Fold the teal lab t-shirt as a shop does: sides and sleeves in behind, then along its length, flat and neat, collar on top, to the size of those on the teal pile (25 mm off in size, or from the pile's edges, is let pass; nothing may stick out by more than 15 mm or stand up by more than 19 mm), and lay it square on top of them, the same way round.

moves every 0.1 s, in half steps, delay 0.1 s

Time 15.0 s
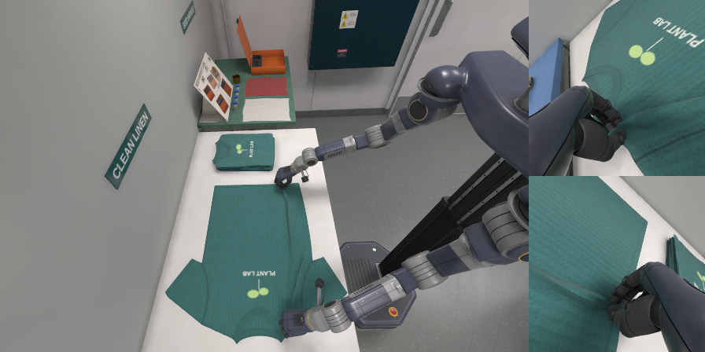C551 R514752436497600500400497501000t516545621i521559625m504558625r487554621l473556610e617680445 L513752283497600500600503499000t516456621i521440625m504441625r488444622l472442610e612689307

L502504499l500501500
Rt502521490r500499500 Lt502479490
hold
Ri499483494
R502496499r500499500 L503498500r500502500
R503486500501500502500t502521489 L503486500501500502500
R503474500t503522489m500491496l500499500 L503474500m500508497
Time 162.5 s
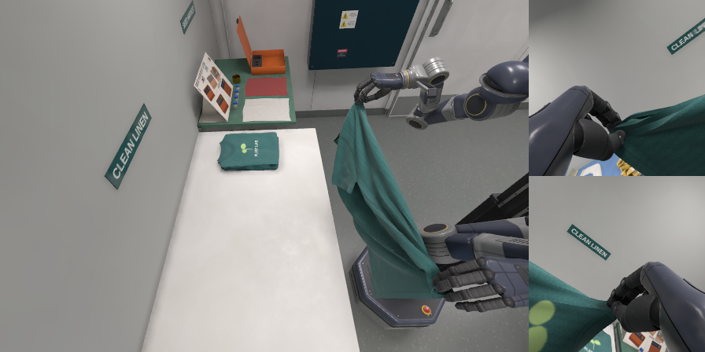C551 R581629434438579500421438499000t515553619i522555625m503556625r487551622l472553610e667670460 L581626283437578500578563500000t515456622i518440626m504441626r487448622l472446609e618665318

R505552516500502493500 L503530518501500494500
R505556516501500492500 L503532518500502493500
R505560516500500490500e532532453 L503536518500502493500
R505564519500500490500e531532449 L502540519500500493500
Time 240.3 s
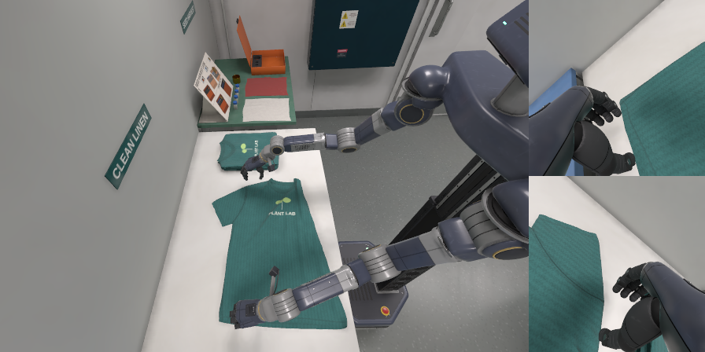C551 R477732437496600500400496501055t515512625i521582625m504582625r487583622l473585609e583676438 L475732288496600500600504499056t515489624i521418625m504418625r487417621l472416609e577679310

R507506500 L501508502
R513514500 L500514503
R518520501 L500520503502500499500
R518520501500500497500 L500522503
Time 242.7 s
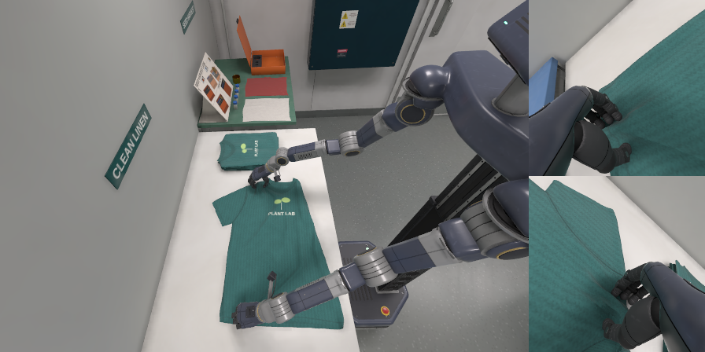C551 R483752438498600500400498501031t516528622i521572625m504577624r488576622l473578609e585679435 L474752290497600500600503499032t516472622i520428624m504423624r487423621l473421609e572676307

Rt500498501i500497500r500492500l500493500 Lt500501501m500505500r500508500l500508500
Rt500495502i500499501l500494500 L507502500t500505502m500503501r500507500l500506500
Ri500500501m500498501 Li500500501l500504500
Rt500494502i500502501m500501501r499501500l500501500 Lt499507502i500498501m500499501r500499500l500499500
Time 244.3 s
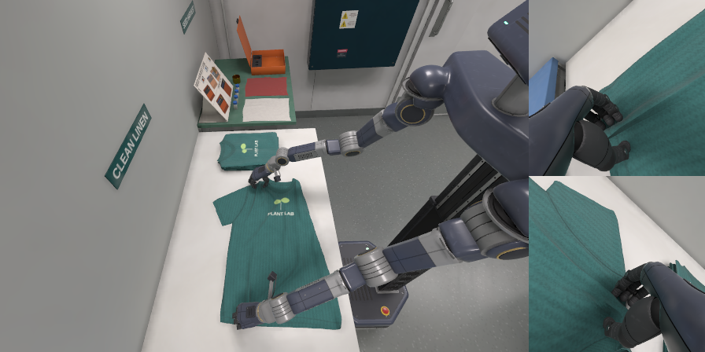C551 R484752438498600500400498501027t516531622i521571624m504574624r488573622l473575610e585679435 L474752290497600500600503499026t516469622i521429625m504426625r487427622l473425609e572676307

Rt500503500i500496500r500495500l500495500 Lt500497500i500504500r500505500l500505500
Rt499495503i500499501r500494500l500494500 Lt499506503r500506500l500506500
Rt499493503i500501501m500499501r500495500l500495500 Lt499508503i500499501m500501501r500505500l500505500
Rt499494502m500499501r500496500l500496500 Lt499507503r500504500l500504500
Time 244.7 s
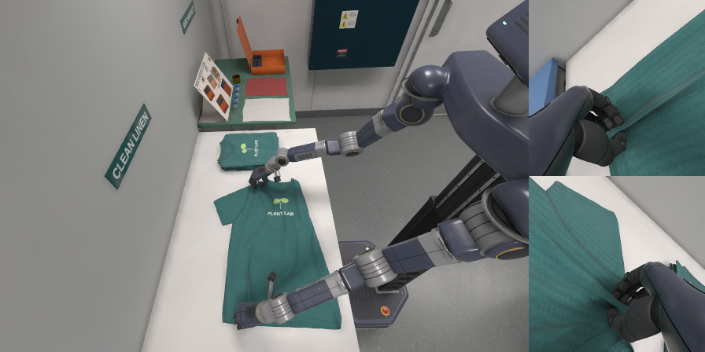C551 R483752437497600500400497501015t516537622i521566624m504569624r488568622l472569610e585679434 L474752290497600500600503499014t516462621i521435624m504431624r487433622l472431609e572676307

Rt500495501 Lt500505502i500499501
Rt500494501i500502500r500501500l500501500 Lt500506502i500498501m500499501r500499500l500499500
Rt500491502i500504501m500502501r500505500l500505500 Lt500510502i500496501m500498501r500495500l500495500
Rt500489502i500505501m500503501r500507500l500507500 Lt500512501i500494500m500496500r500492500l500492500
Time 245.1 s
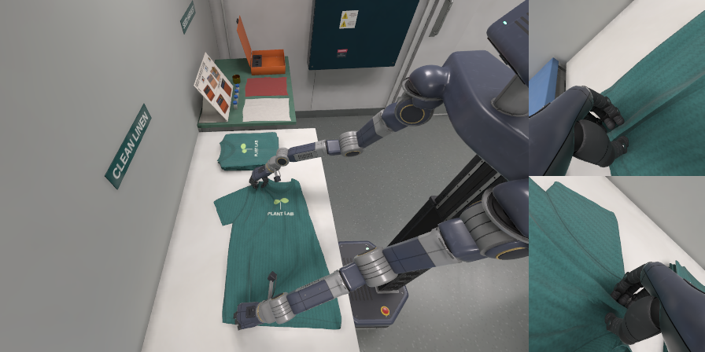C551 R483752437497600500400497501021t515533623i521567624m504569625r488565622l472567610e585679434 L474751290497600500600503499019t515466623i521434625m504431625r487435622l472433609e572676307

Rt500489502i500504501m500504501r500506500l500506500 Lt499512501
Rt499490501i500503500m500503500 Lt499511501i500496500m500497500
Rt499491501m500503500 Lt500509501
Rt499492501 Lt500508501i500499501m500500501
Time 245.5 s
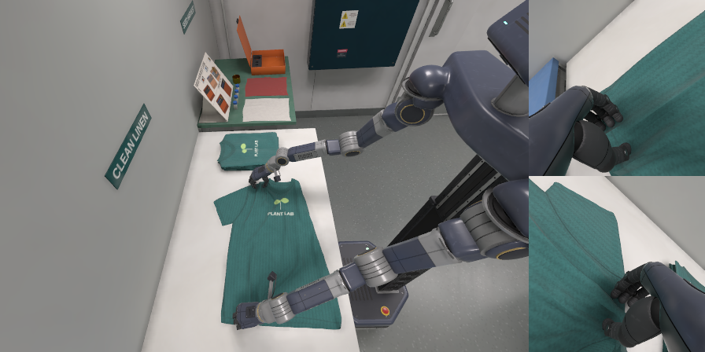C551 R483751437497600500400497501033t515524624i521572625m504572626r488572622l472574610e585679435 L474751290497600500600503499033t515476624i521428625m504428625r487428622l472426609e572676307

Rt500497501m500500499r500497500l500498500 Lt500502500i500502500m500502500r500502500l500502500
Rt500506499i500497499m500497499r500494500l500495500 Lt501493499r500505500l500505500
Rt501514497i500494499m500496499 Lt501484497i500507499m500503499
Rt502520495i500490498m500494499 Lt502478495i500509498m500504499
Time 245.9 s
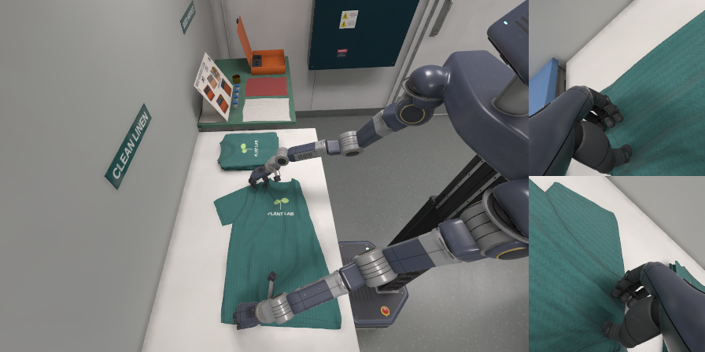C551 R483751437498600500400498501033t515524624i521571625m504572625r488568622l472571610e585679435 L474751290497600500600503499032t515476624i521429625m504429625r487430622l472429609e572676307

Rt502521494i500490498m500494499 Lt502479494i499511497m500505498r500502500l500502500
Rt502518494i500490498m500494499r500499500l500498500 Lt501485496i499509498m500506499r500503500l500503500
Rt501508498i500494499r500497500l500496500 Lt500496500i500504500r500504500l500504500
Rt500502500m500497500r500496500l500495500 Lt500501501r500504500l500504500
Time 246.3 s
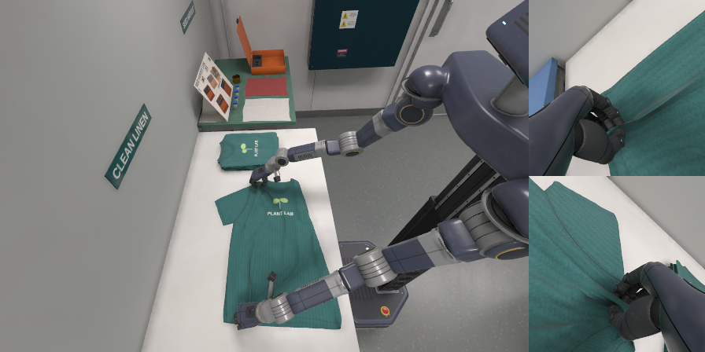C551 R483752437498600500400498501003t517545619i521561623m504565623r488566622l472569610e585679434 L474752290497600500600503499003t517454619i520439623m504435623r487434622l472432609e572676307

Rt499499501i500497500r500496500 Lt499503502r500504500l500504500
Rt499498501i500498500r500497500l500497500 Lt499504502i500501500m500501501r500504500l500504500
Rt499498501r500497500l500498500 L503502500t499505502
Rt500501500i500497499m500498500l500498500 Lt499502501m500501501
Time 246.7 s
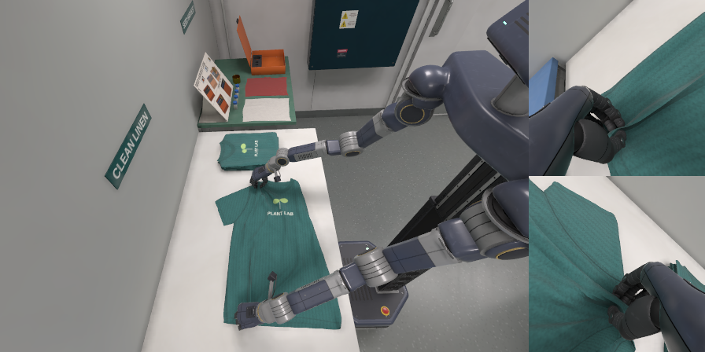C551 R483752437497600500400497501004t516542620i521561624m504563624r488561622l472563610e586679434 L474752290497600500600503499006t516459622i521440624m504437624r487440622l472438609e572676307

Rt501507498i500494499m500497500 Lt500496499i500504500m500503500r500502500l501501500
Rt501511496i500492498m500496500 Lt501492497i500505499m500503499
Rt502516493i499489497m500495499r500499500l501499500 Lt502483493i500510497m500506498l500502500
Rt502517492i499488496m500494498r500498500l501498500 Lt502483492i499511496m501506498r500502500l500502500
Rt502518492i499487496m500494498 Lt502482491m501506498
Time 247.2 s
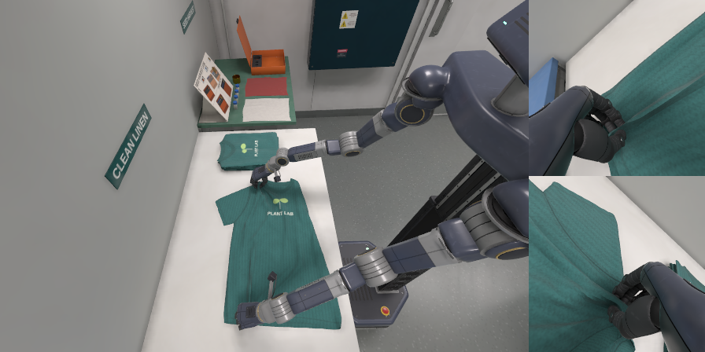C551 R483752437497600500400497501001t516544621i521560624m504560624r488559622l473561610e585679434 L474752290497600500600503499000t516456621i521441624m504440624r487442622l472440609e572676307

Rt502518491m500494498r500498500l500498500 Lt502481491i499512495l500501500
Rt502519491i500486495m501493498l500498500 Li500513495m500506498l500501500
Rr500498500l500498500 Lr500501500
Ri499485495 Lt502481491l500501500
Rt502520490m500493497r500498500l500499500 Li499514495m500506498r500501500l500501500
Ll500501500
Rm500493497l500499500 Lm500507498r500501500l500501500
Ri500484494 Lt502480490i499515495
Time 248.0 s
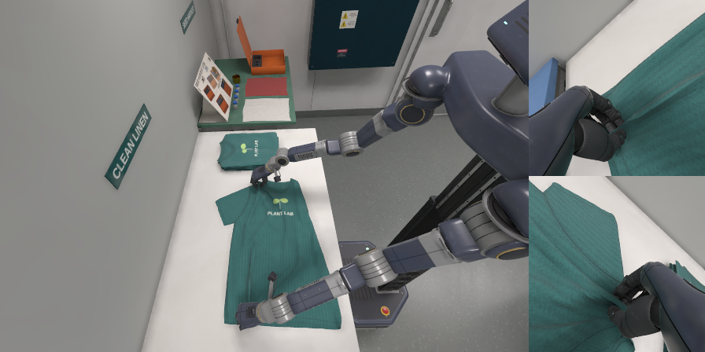C551 R483752437497600500400497501000t516544621i520560625m504559624r488556622l473557610e585679434 L474752290497600500600503499000t517456621i521441625m504441625r487444622l472442609e572676307

Lr500501500l500501500
Lr500501500
Rr500499500 Lt502479490i499515494m501507497l500501500
Rt502521490 Lr500501500
Li499516494
Rm500492497 Lr500501500l500501500
Rl500499500 Lt502478489m500508497
R502500499 L503502500
R502490499500500500500e500496507 L503492500
R500478497r500499500 L503478498500500500500r500501500
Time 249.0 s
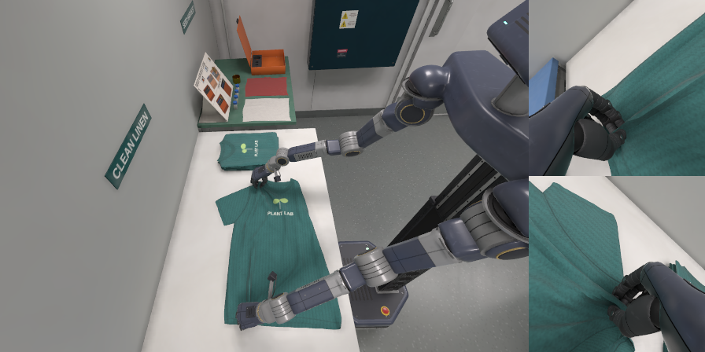C551 R484751437497600500400497501000t516544621i521560625m504559625r488555622l473556610e586679435 L474751290497600500600503499000t516455622i521441625m504442625r487446622l472444609e573677307

R499464498500500503500 L503466498
R502458499i499483494 L503460498500500503500
R500456500501500504500 L504456495
R498454501 L504454495501500504500
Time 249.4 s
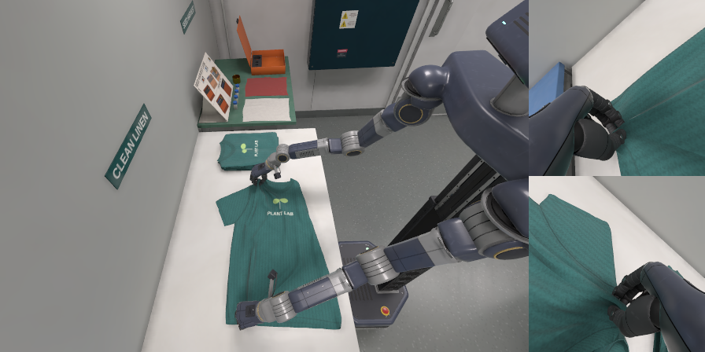C551 R483744437496600500400496501000t516544622i521560625m504558625r488555622l473556610e588679436 L474744289496600500600504499000t517455622i521441625m504442625r487446622l472444609e575678308

R499452498500500503500t503522489m501492497r500499499l500499500 L502450496e504502512
R497448500501500504500 L502450496501500504500
R497448500501500504500 L502448496499500506500
R497448500499500506500i500483493r500499500 L504448495499500506500
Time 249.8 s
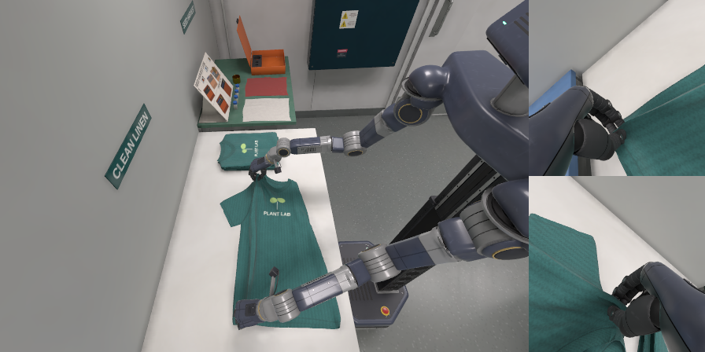C551 R482734437493600500400493501000t516544622i520560625m504558625r488554621l472556610e590680436 L474734288492600500600508499000t517455622i521441625m504442625r487447622l472444609e577679310

R497446500499500506500 L502446496501500504500
R497446500499500506500 L504448495501500504500
R497448500500500507500 L502448493500500507500
R497450500500500507500 L504450495500500507500
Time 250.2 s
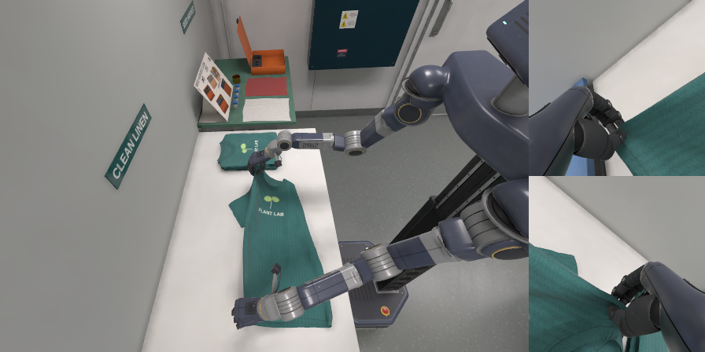C551 R481722437488599500401488501000t517544622i522560625m504558625r488554622l472555610e591680437 L474722288488599500599512499000t517455622i521441625m504442625r487447622l472444609e579680311

R496452498500500507500e494494512 L504452495499500506500
R494452499500500507500 L504454495500500507500
R496456501499500506500 L502458496500500507500
R497460500499500506500 L502462496499500506500
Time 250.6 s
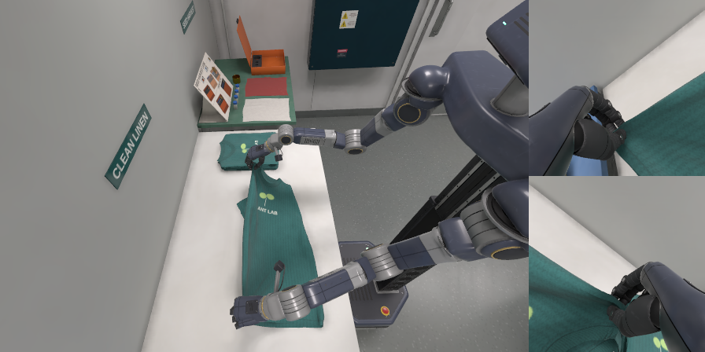C551 R479712437483599500401483501000t517544622i522560625m504558625r488554622l472555610e591680438 L474712287483598500598517499000t517455622i521440625m504442625r487447622l472444609e580681311

R497464500499500506500 L502464496501500504500
R497470500501500504500 L503470498501500504500
R500482500 L503482498
R502494499
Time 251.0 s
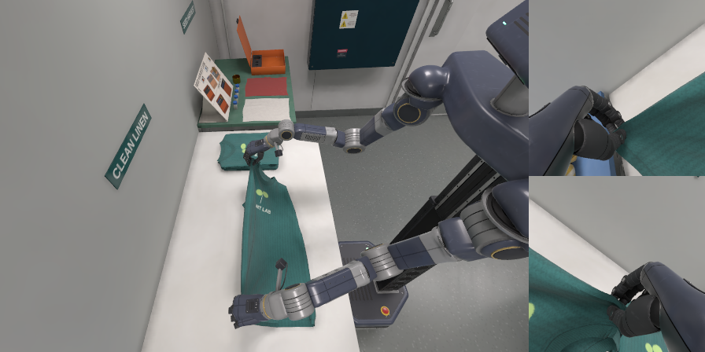C551 R478705437480598500402480501000t517544622i522560625m504558625r488554622l472555610e590679439 L474705286479598500598521499000t517455622i521440625m504442625r487447622l472444609e579681311

hold
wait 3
L503498498
hold
R503498498 L503498498
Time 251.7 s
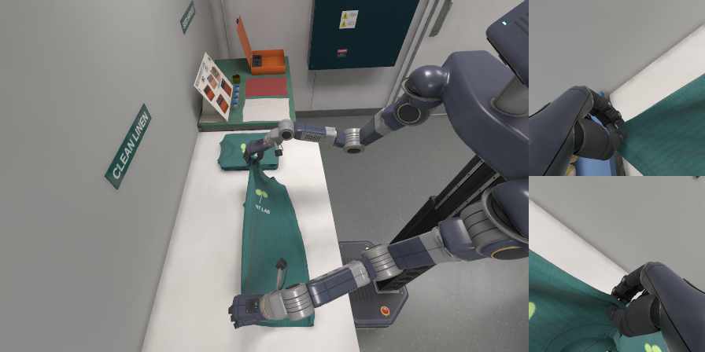C551 R478705437480598500402480501000t517544622i522560625m504558625r488554622l472555610e590679439 L474705286480598500598520499000t517455622i521440625m504442625r487447622l472444609e579681311

hold
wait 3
R500480500500500503500 L502482499500500503500
R497462500501500504500 L500464497501500504500
R497452500501500504500 L500452497501500504500
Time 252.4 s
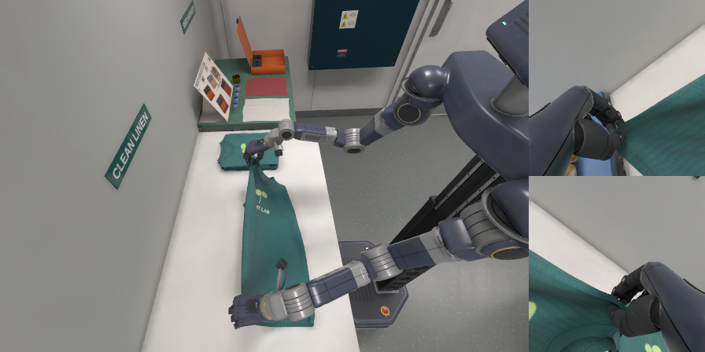C551 R478703437479598500402479501000t517544622i522560625m504558625r488554622l472555610e590679439 L474703286479598500598521499000t517455622i521440625m504442625r487447622l472444609e579681311

R497448500499500506500 L500448497499500506500
R496442501500500507500 L499444496500500507500
R496438498500500507500 L496438495500500507500
R493434498499500506500 L496434495500500507500
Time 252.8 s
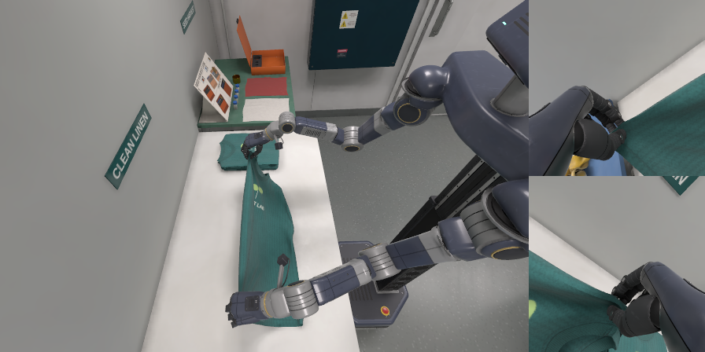C551 R476692437475597500403475501000t517544622i522560625m504558625r488554622l472555610e588677441 L473692285474597500597526499000t517455622i521440625m504442625r487447622l472444609e577679311

R493432498499500506500 L498432497500500507500e472480506
R493430500500500507500 L496430498500500507500
R493426500500500510500e477476520 L495428496500500507500
R493424500500500510500 L496426495500500507500
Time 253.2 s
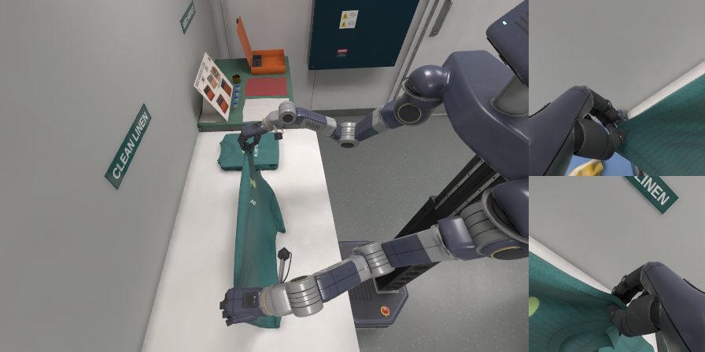C551 R474676437469595500405469501000t517544622i522560625m504558625r488554622l472555610e582672445 L472676285469595500595531499000t517455622i521440625m504442625r487447622l472444609e570675312

R493424500500500507500 L495424496499500508500
R492424499500500507500 L495424496500500510500
R492426499500500510500 L494426495500500510500
R492426499500500510500 L492426496502500509500
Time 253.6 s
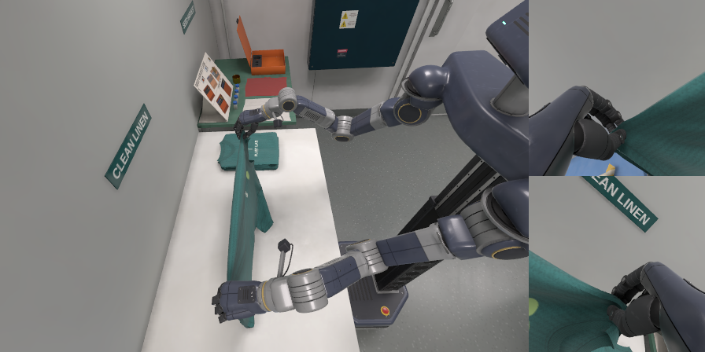C551 R472661437464593500407464501000t517544622i522560625m504558625r488554622l472555610e578668447 L470661284463593500593537499000t517455622i521440625m504442625r487447622l472444609e565671311

R492426499500500510500 L493426498502500509500
R490428500500500510500t502522489e474464515 L493430498499500508500
R492432499499500508500 L492432496499500508500
R493434500500500507500m500491496 L493434498502500509500
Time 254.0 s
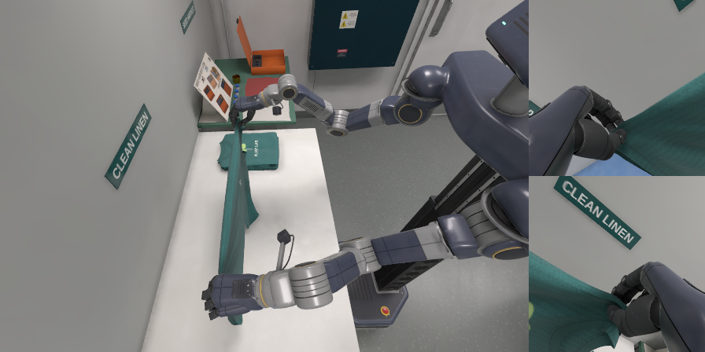C551 R469645437457590500410457501000t517544622i522560626m504559625r488554622l472555610e572661450 L467645284457590500590543499000t517455622i521440625m504442625r487447622l472444609e559664311

R492438499502500509500 L493438498502500509500
R493442500502500509500 L493442498499500508500
R494446499500500507500 L493448498499500508500
R494452499499500506500i498482493 L495454496500500507500e482472503
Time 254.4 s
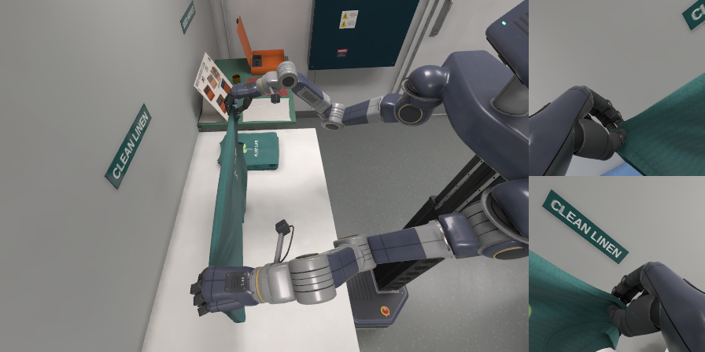C551 R466632437452588501412452500000t517544622i522560626m504558625r488554622l472555610e567654451 L465632284452588501588548499000t517455622i521440625m504442625r487447622l472444609e553657310

R496460501499502506500 L496460498
R500476500t502522489 L499476498500500503500
R502492499500500503500r500499500
L503498498
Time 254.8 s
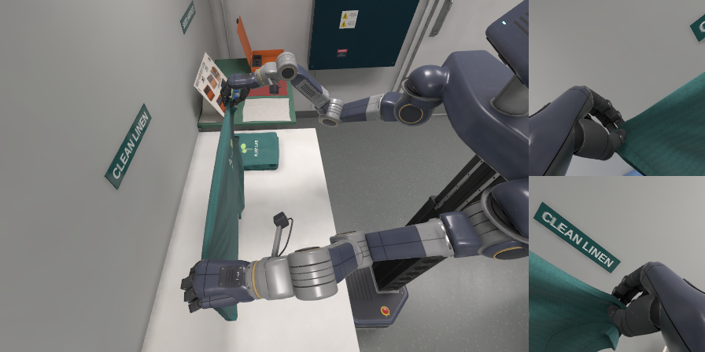C551 R465624437449586500414449501000t517545622i521560626m504558625r488554622l472555610e564650452 L463624284449586501586551499000t517455622i521440625m504442625r487447622l472444609e550652310

R504498499
hold
hold
R503498500
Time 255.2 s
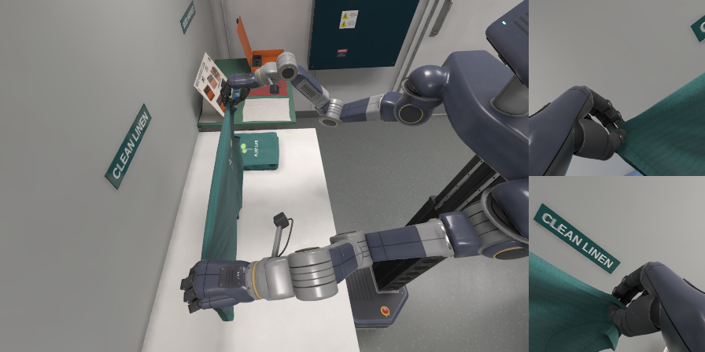C551 R465624437448586500414448501000t517545622i521560626m504558625r488554622l472555610e565650452 L463624284449586501586551499000t517455622i521440625m504442625r487447622l472444609e550653310

hold
hold
hold
hold
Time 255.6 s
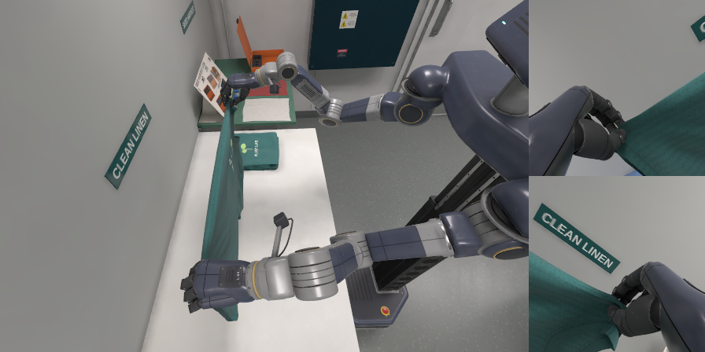C551 R464624437448586500414448501000t517545622i521560626m504558625r488554622l472555610e565650452 L463624284449586501586551499000t517455622i521440625m504442625r487447622l472444609e550653310

hold
hold
hold
hold
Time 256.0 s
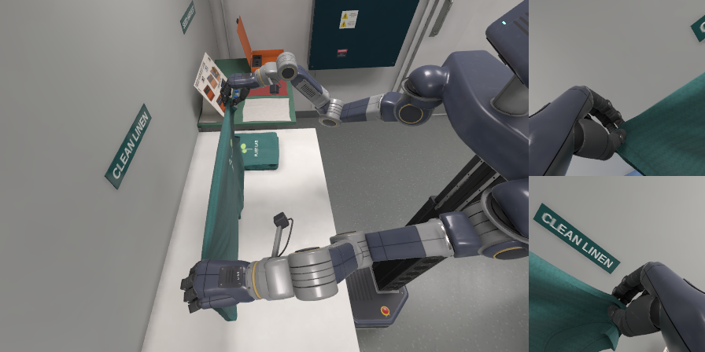C551 R464624437448586500414448501000t517545622i521560626m504558625r488554622l472555610e565650452 L463624284449586501586551499000t517455622i521440625m504442625r487447622l472444609e550653310

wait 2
R503498500 L503498498
R504498502 L504498495
R504498505
L504498495
R502498503 L504498495
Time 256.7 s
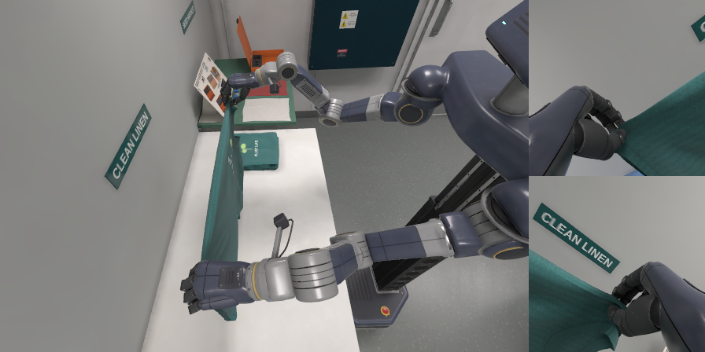C551 R464624438448586500414448501000t517545622i521560626m504558625r488554622l472555610e565650452 L463624283449586501586551499000t517455622i521440625m504442625r487447622l472444609e550652309

R502496503 L502498493
R504496502 L504498495
hold
hold
hold
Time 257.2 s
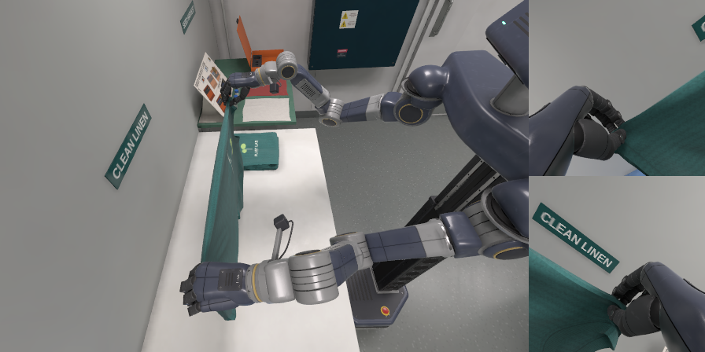C551 R464623438448586500414448501000t517545622i521560626m504558625r488554622l472555610e565650452 L463624282449586501586551499000t517455622i521440625m504442625r487447622l472444609e550652309

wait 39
R510512500502500499500 L510512497
R517526499 L518528497500500497500
R524532499500500497500 L524534499
R530532500 L529532498500498497500i499517493l500501500
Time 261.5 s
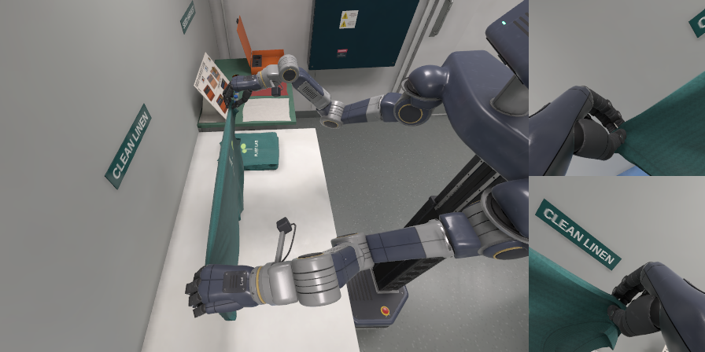C551 R467628438450586500414450500000t517545622i521560626m504558625r488554622l472555610e568654452 L466629282450586501586550499000t517455622i521440625m504442625r487447622l472444609e553656310

R537530499500500497500 L536530498
R544530499499500496500e529526505 L544528499500500497500
R550530500499500496500 L549530498499502496500
R551530501501500494500 L552532498499500496500
